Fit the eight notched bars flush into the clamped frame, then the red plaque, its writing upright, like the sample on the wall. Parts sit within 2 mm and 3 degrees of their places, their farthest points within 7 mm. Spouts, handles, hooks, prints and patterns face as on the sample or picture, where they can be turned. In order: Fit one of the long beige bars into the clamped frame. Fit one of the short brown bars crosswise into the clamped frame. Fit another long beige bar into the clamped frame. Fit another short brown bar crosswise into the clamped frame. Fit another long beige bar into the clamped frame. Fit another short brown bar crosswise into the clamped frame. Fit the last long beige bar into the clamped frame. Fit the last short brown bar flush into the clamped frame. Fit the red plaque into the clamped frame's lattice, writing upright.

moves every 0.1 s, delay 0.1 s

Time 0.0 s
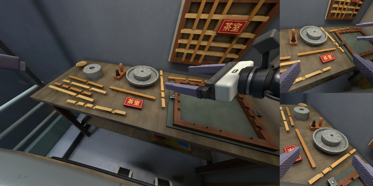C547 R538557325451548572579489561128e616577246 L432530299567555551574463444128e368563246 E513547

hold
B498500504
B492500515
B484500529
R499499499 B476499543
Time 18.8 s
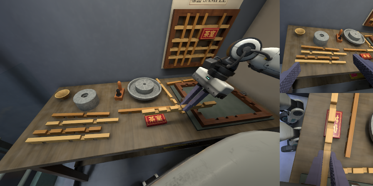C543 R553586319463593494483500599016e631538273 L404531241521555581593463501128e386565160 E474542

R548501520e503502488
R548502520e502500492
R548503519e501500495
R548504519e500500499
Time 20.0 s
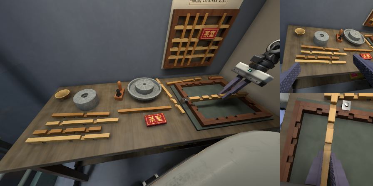C543 R615593344462592494485500599016e631539274 L404532241521555581593463501128e386565160 E474542

R516517508
R507510504
R501503502
hold
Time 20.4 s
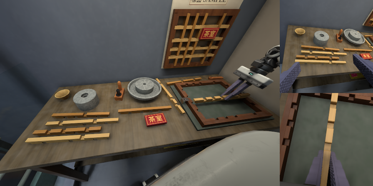C543 R624600348464593494486501599016e629539279 L404531241521555581593463501128e386565160 E474542

hold
hold
R499501501
R499504501
R499507500
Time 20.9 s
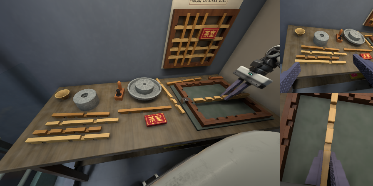C543 R624600348464593494486500599016e629539279 L404531241521555581593463501128e386565160 E474542

R500508500
R500508500
R500507500
R500506500
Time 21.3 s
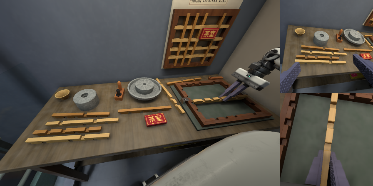C543 R623602348463593494485500599016e629539280 L404531241521555581593463501128e386565160 E474542

R500507500501500498500
R500507501
R500507501
R500509501
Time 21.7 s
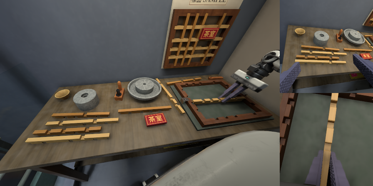C543 R623605348462593495486500599016e629539279 L404531241521555581593463501128e386565160 E474542

R500512500
R500515500
hold
hold
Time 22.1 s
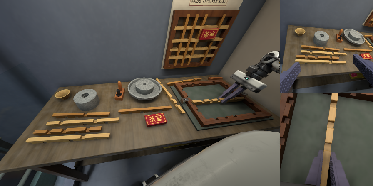C542 R624606349464593495486499599016e629539280 L404532241521555581593462501128e386565160 E474542

hold
R501512501
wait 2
R501506500499500500500
R501501500
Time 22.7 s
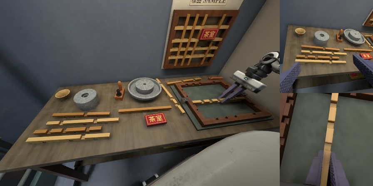C542 R624606349463593495485499599016e629539280 L404532241521555581593462501128e386565160 E474542

R501498500499500501500
R501496500499500503500
R502496500
hold
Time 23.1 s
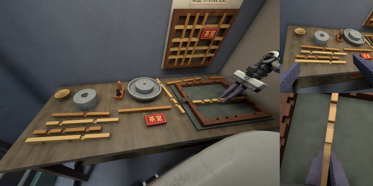C543 R623606348463593493485501599016e629539280 L404531241521555581593463501128e386565160 E474542

R502499500501500500500
R502501500501500498500
R502503500501500496500
R502505500
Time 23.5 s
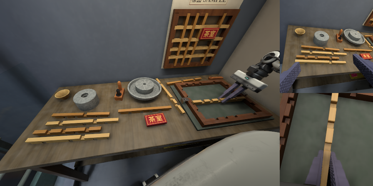C543 R623606348462592494485500599016e629539280 L404531241521555581593463501128e386565160 E474542

R502508500500500496500
R502512500500500496500
R502511500
hold
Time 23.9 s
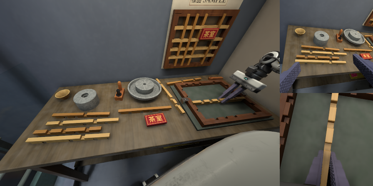C542 R624606349464593495485500599016e629539280 L404532241521555581593462501128e386565160 E474542

R502511500499500497500
hold
R501510500
R501506500
R501502500500500497517
R501501500
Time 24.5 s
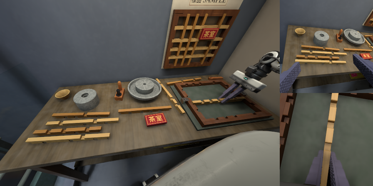C543 R624606348465593495485500599016e629539279 L404532241521555581593462501128e386565160 E474542

hold
R501500500
hold
R500500500
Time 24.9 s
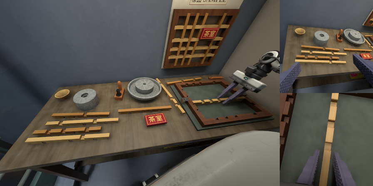C543 R624606348466594495485500599033e629539278 L404531241521555581593463501128e386565160 E474542

R500499500
R500489500
R497479500500500500467
R486481498500500499500
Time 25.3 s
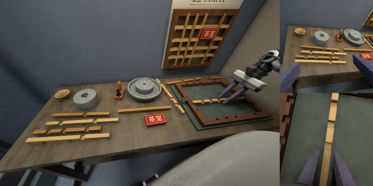C543 R624604348467594495485500599033e629538278 L404531241521555581593463501128e386565160 E474542

R474488496
R469493495500500498500e503503492 Le500500501
R467495496500500498500
R467497496500500498500
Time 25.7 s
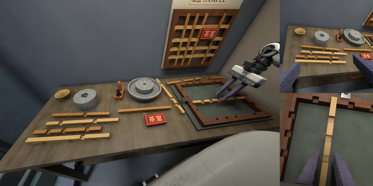C543 R614598347470595495485500599033e631539275 L404531241521555581593463501128e386565160 E474542

R468498495500500499500
R468499495500500499500
R467500495500500499500
R467501495500500498500
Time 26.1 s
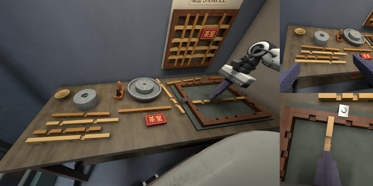C543 R600597345473596496486500599000e631539274 L404532241521555581593463501128e386565160 E474542

R468501496
R471502496501500499500
R477503496501500499500
R487502498
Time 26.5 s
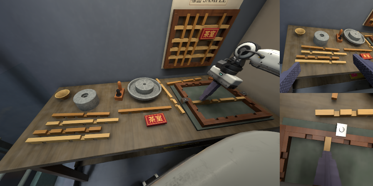C543 R586598342476597496486500599000e630538275 L404532241521555581593463501128e386565160 E474542

hold
hold
hold
R500503500
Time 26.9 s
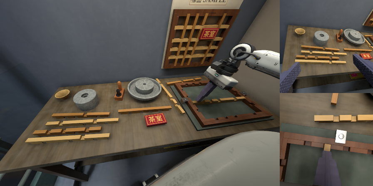C543 R583598342476597497486500599000e630538276 L404532241521555581593463501128e386565160 E474542

R500506500
R500507500
R500507500
R500507500
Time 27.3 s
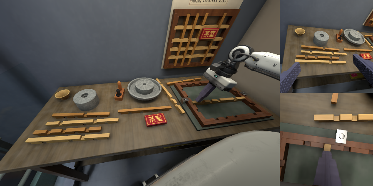C543 R583600342476597497486500599000e630538276 L404532241521555581593463501128e386565160 E474542

R500509500
R500510500
R500511500
R500512500
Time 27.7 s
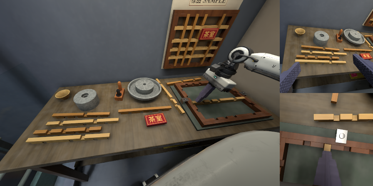C542 R583601342476597497486499599000e630538276 L404532241521555581593462501128e386565160 E474542

R500511500
R500505500
R500507500
R500508500
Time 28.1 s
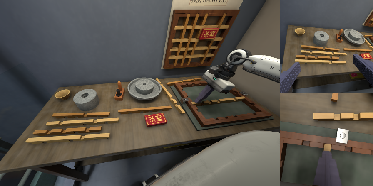C542 R583603342476597497486499599000e630538276 L404532241521555581593463501128e386565160 E474542

R500509500
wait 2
R500505500
R500499499499500500528
R498488499
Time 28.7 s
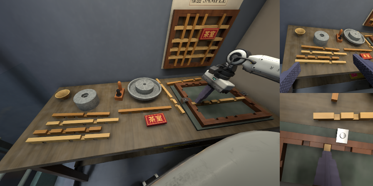C543 R583603342476597497486500599000e630538276 L404532241521555581593463501128e386565160 E474542

R492477498
R477474495500500501500
R463477491
R455483489500500502500
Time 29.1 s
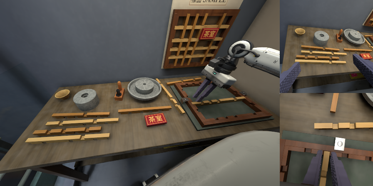C543 R576594340475597496486500599028e630538277 L404532241521555581593463501128e386565160 E474542

R451487488500501503500
R449491487499501503500
R449494488
R449495488499501502500
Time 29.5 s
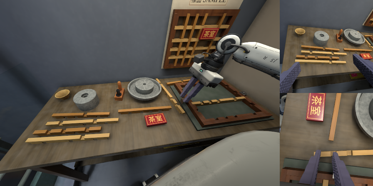C543 R554589335473596496487500599028e627538285 L404532241521555581593463501128e386565160 E474542

R449496487500501503500
R449497487500501503500e483497526 Le500501500
R450498488499500503500
R449498488500500503500
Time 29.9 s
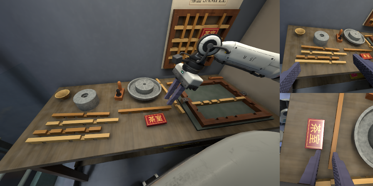C543 R531587329470595496488500599028e619538297 L404532241521555581593463501128e386565160 E474542

R449500487500501503500
R449500488500501503500
R449501488499501503500e464497529
R449501488e463494527
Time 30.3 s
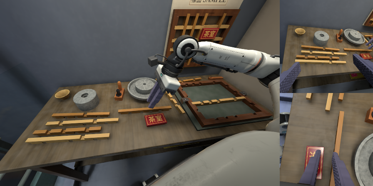C543 R509587323466594496489500599028e606537311 L404532241521555581593463502128e386565160 E474542

R449501488500501503500
R449502487500501503500
R449503487500500503500
R449503488500500503500
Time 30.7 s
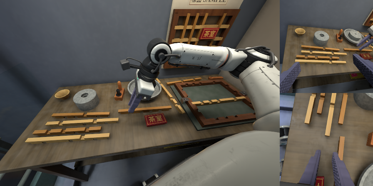C543 R486588318464593496490500600028e588535322 L404531241521555581593463502128e386565160 E474542

R449503488500501503500
R449504488500501503500
R450505488500501503500e455500506
R450506489e455500503
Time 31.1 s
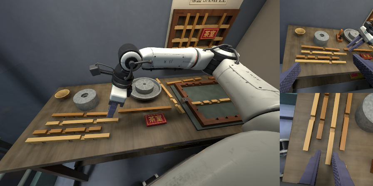C543 R463589312460592496491500600028e566535328 L404531241521555581593463502128e386565160 E474542

R450506489500501503500e452500499
R449507488
R450508489501500503500
R451511489501501503500
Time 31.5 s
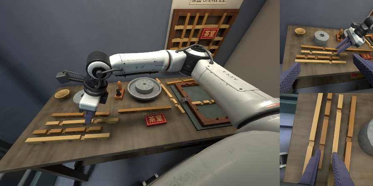C543 R441592307458591496492501600028e545535328 L404531241521555581593463502128e386565160 E474542

R454513491500501503500
R463514493
R474514496
R487509499
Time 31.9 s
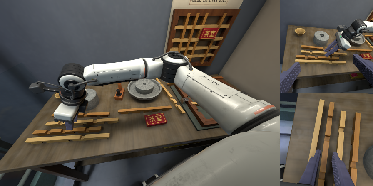C543 R423598302456590496493501600028e527538323 L404531241521555581593463502128e386565160 E474542

hold
hold
hold
R494511500
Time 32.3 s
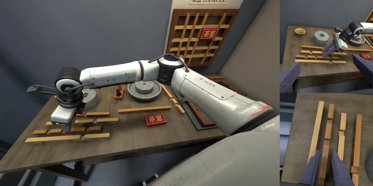C543 R421600302455589496493500600028e524540322 L404531241521555581593463501128e386565160 E474542

R488523499
R487525499
R489520499
R494511500
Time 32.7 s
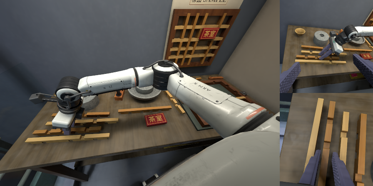C543 R416608302455589496493500600028e521544320 L404531241521555581593463501128e386565160 E474542

hold
hold
R500500500500500500472
hold
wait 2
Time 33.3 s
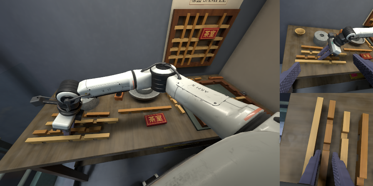C543 R415610302455589496493500600028e519546319 L404531241521555581593463501128e386565160 E474542

hold
hold
hold
hold
R501487500
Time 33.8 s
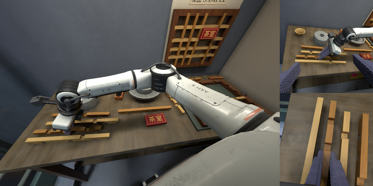C543 R415610302455589496493500600016e519546319 L404531241521555581593463501128e386565160 E474542

R504474501500501500500
R516468504500504500500
R531470509500507500500
R542474512500509500500
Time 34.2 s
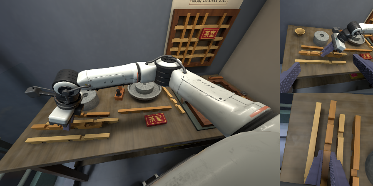C543 R420599303455589499497500600016e522541321 L404531241521555581593462501128e386565160 E474542

R547480513500510500500
R549485513500510500500
R550488513499510499500
R551489514499511499500e546490505
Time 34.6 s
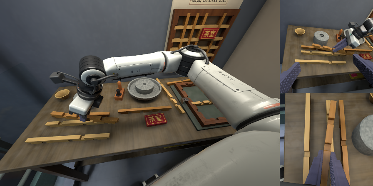C543 R438592308454589505510500599016e541535327 L404531241521555581593462501128e386565160 E474542

R551490514500511499500e547490502
R551492514500511499500e548493499
R551493514500511499500
R552494514500511499500
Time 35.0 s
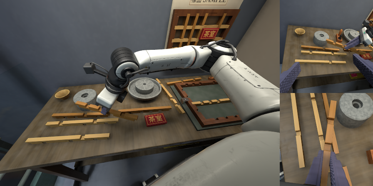C543 R463587315456589513529500596016e562532328 L404532241521555581593462501128e386565160 E474542

R553494514499511499500
R552495514499511500500
R552496514500511499500
R552497514500511499500
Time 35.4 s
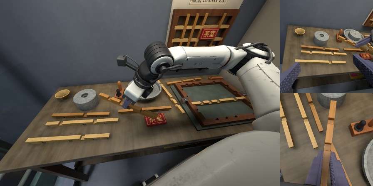C543 R486584322459589520544500590016e585532323 L404532241521555581593462501128e386565160 E474542

R552497514500511499500e548502472
R553497514500511499500e547501467
R552497514500511499500
R552498514499512500500
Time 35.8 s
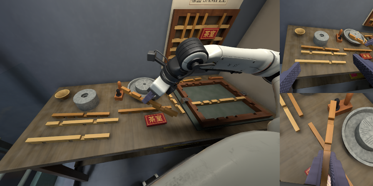C543 R509583328463589527559500581016e606533311 L404532241521555581593462501128e386565160 E474542

R552499514500512500500
R552499514500511499500
R552499513500511499500
R552500513500511499500
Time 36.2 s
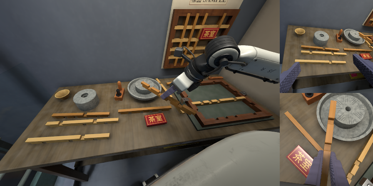C543 R529582333468589532570500571016e622537292 L404531241521555581593463501128e386565160 E474542

R553501514500511499500
R553502514500511500500
R552502514500511500500e510508464
R552502514500511499500e508508469
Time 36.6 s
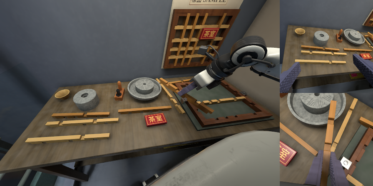C543 R556583340474589537582501557016e631540273 L404531241521555581593463501128e386565160 E474542

R552503514500512499500e506506472
R552505513500512499500e504505475
R552505513500511499500e503504478
R552506513500511500500e501503483
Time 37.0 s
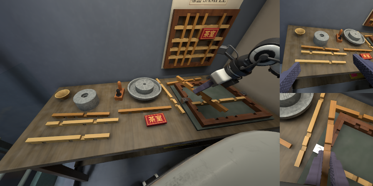C543 R579585346481589541591500542016e634543261 L404532241521555581593463501128e386565160 E474542

R551508513500511500500e501503486
R551510513501511499500
R550513512500511499500
R546517511500510499500
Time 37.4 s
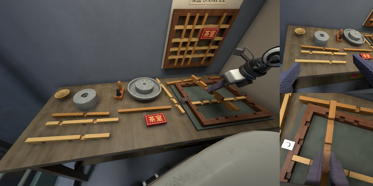C543 R602588352488589543596500526016e634544254 L404531241521555581593463501128e386565160 E474542

R541521510500509499500e500502496
R528521507501506500500e500503496
R514519503501503500500e500501497
R505511501e500500498
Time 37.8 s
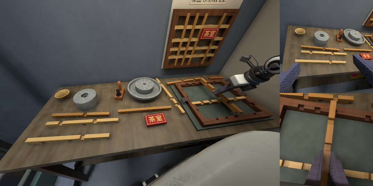C543 R617597356493589544599500516016e634544252 L404531241521555581593463501128e386565160 E474542

R501503500e500500499
Re500500500
hold
hold
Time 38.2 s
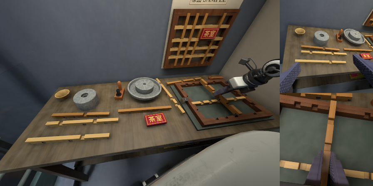C543 R617599356493589545599500515016e634544252 L404531241521555581593463501128e386565160 E474542

hold
hold
R499499501
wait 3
R500500499500501500500
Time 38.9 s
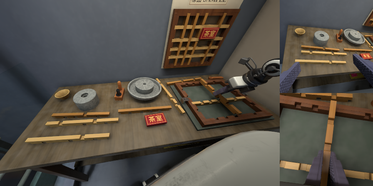C543 R617599356493589545599500515016e634544252 L404531241521555581593463501128e386565160 E474542

R500501499
R500504499
R500507499
R501508500
